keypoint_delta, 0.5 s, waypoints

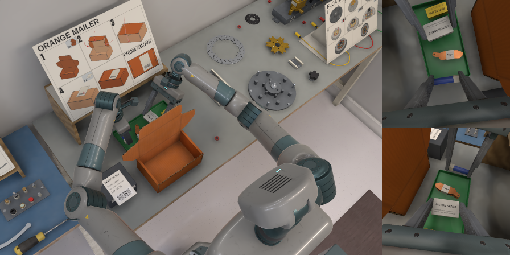R -41 1294 812, -39 81 -45, -75 0 66, 72. L -149 1295 732, 14 99 10, 58 0 -81, 68. Base. Camera 1360, 8 86 51, 100 -9 0

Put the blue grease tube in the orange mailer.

R540353508480501511504501509 L460373347503499560459499471 B500500500
